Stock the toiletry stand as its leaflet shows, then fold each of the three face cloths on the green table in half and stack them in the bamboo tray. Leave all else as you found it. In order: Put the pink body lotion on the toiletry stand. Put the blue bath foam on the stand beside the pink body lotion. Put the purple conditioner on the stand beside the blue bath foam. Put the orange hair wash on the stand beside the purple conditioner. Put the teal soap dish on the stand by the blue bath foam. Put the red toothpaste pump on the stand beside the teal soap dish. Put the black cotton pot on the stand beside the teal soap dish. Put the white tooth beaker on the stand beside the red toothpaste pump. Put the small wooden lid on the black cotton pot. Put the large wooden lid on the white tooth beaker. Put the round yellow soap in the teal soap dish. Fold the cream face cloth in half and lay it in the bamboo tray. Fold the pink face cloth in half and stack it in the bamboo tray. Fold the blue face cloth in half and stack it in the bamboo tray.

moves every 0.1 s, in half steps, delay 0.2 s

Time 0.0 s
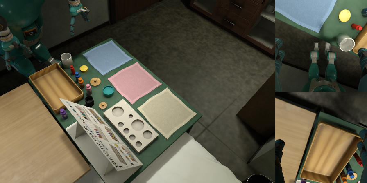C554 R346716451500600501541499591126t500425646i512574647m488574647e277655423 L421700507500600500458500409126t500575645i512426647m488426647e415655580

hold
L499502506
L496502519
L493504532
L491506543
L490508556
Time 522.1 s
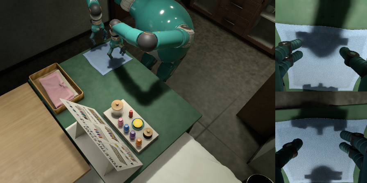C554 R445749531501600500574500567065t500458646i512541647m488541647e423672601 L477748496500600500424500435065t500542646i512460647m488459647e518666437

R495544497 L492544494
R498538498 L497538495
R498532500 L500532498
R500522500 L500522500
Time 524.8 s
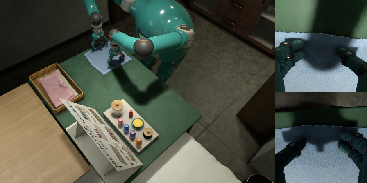C554 R444762531500600500574500568056t500466646i512539646m488539647e420676596 L476761494500600501424501435054t500534646i512463647m488463647e515674437

Rt500506500m500499500 Lt500494500i500505500m500506500
Rt500506499i500499500m500499500 Lt500493499
Rt500507499i500499500m500499500 Lt500493499i500506499m500506499
Lt500493499m500506499
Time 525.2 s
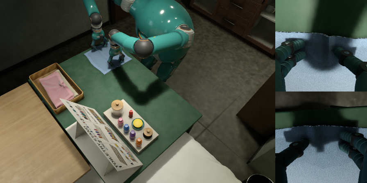C554 R444762531500600500574500568052t500471646i512540646m488540647e420676596 L476761494500600501424500435047t500529646i512464647m488466647e515674437

Rt500505500i500499500 Lt500494500
Rt500505500 Lt500494500i500505500m500505500
Rt500505500m500499500 Lt500494500m500505500
Rt500506500 Lt500493499i500505500m500505500
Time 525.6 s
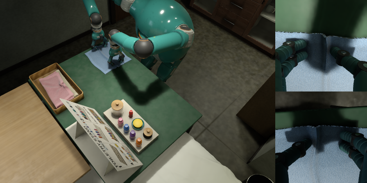C554 R444762531500600500574500568047t500476646i512540646m488540647e420676596 L476761494500600500424500435039t500524646i512467646m488469647e515674437

Rt500506499 Lt500493499i500505500m500505500
Rt500506499i500499500m500499500 Lt500493499i500505500m500506500
Rt500507499 Lt500494500i500505500
Lt500494500i500505500m500506500
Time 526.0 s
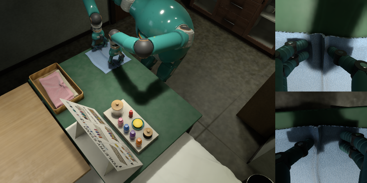C554 R444762531500600500574500568043t500480646i512540646m488540647e420676597 L476761494500600501424500435030t500518646i512470647m488471647e515674437

Rt500505500 Lt500494500i500506500m500507500
Rt500505500 Lt500493499m500507499
Rt500505500 Lt500493499i500506500m500507499
Rt500506499 Lt500493499i500506499m500508499
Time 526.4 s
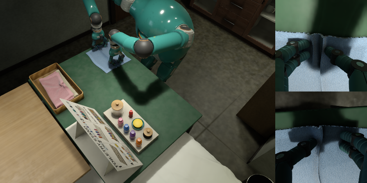C554 R444762531500600500574500568038t500485646i512540646m488540646e420676596 L476761494500600501424500435022t500513646i512473647m488474648e515674437

Rt500506499 Li500506499
Rt500506499 Lt500494499i500507499m500506499
Rt500505500 Lt500494500m500506500
Rt500505500 Li500505500m500506500
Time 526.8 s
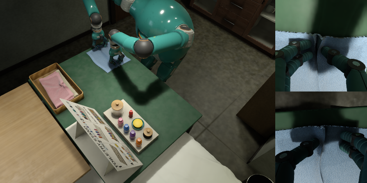C554 R444762531500600500574500568034t500490646i512540646m488540646e420676596 L476761494500600501424500435013t500507646i512477647m488478647e515674437

Rt500505500 Lt500500499i500505500m500507500
Rt500504498i500497500m500497500 Li500506500m500505499
Rt500512494i500490499m500490499 Li500507500m500503499
Rt500519490i500484498m500484498 Li500507499
Rt500518490i500483498m500483498 Li500504499m500502499
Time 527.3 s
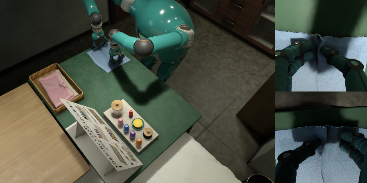C554 R444762531500600500574500568030t500493646i512540646m488540646e420676597 L476761494500600501424500435010t500508646i512480647m488480648e515674437

Rt500512493i500485498m500485498 Lt500492496i500508497m500509497
Rt500508497i500488498m500488498 Lt500485493i500513495m500514495
Rt500508497m500488498 Lt500480489i500518493m500518493
Ri500488498
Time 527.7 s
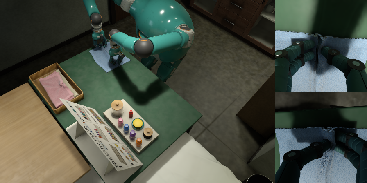C554 R444762531500600500574500567004t500508638i512529645m488529645e420676596 L476761495500600501424501435007t500506645i512482647m488482647e515674437

Rt500509495i500487497m500487497
hold
hold
hold
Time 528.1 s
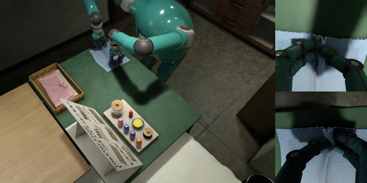C554 R444762531500600500574500567002t500508641i512528645m488528645e420676596 L476761495500600501424501435003t500503644i512483646m488484646e515674437

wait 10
R498500498 L499500496
R498496498 L500496498
R500490500 L500490498
R500484502 L500484500
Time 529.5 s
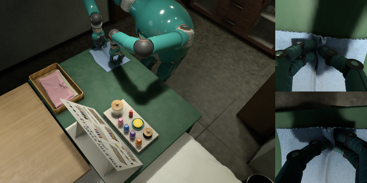C554 R444762531500600500574500567002t500508641i512528645m488528645e420676597 L476761494500600501424500435002t500503644i512483646m488484646e515674437

R500480502i500487497 L500478500
R500478500 L500476502
R500478498m500488497 L500476500
R500476498e505486505 L500476498e507480503
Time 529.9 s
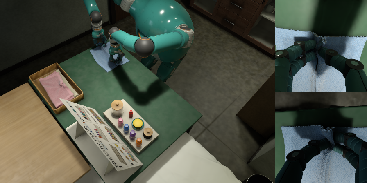C554 R444758531500600500574500567002t500507641i512527645m488527645e421675598 L476757494500600500424500435002t500503644i512484646m488484646e516672437

R499472496 L499472496
R499470496 L497470497
R497468495 L497468495
R494466493 L494466493
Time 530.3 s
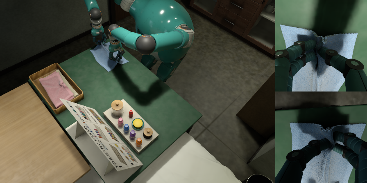C554 R444752530500600500574500567002t500508641i512527646m488527646e422673599 L476751494500600500424500435002t500503644i512484646m488484646e518668437

R496466493 L494466493
R496466493i500487497 L496468493
R494466491 L494466493
R491464490m500488497 L494464491
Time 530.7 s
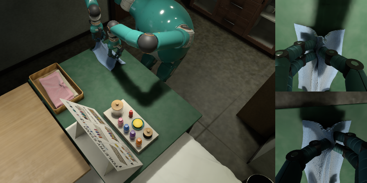C554 R443745529500600500574500567002t500507641i512527646m488526646e423671599 L474744492500600500424500435002t500503644i512484646m488484646e520665436

R491462488 L491462490
R491458486 L491458488
R491458486 L489456486
R488458484 L488458484
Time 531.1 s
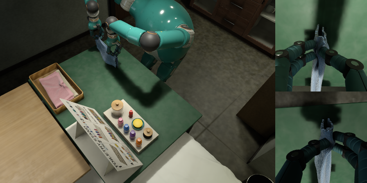C554 R441736526500600500574500567002t500508642i512527646m488526646e423669599 L473735490500600500424500435002t500503644i512484646m488484646e522661436

R488460484 L488460484
R488462484500500498500e503484493 L489462486
R489466486 L491466488
R491472490 L491472490
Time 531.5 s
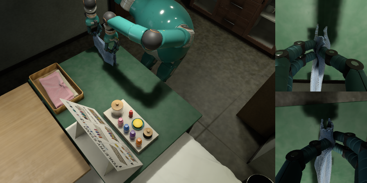C554 R438728523500600500574500567002t500507642i512526646m488526646e423666596 L470727487500600500424500435002t500503644i512484646m488484646e524659436

R494482493 L494480491
R495488495 L497488495
R497494497
hold
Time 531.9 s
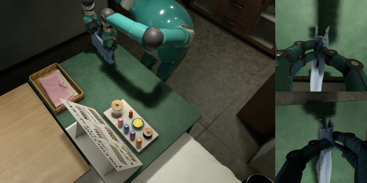C554 R437723521500600500574500567001t500507642i512526646m488526646e423665595 L469722485500600500424500435002t500503644i512484646m488484646e525657436

Ri500487496 L500500500
hold
hold
hold
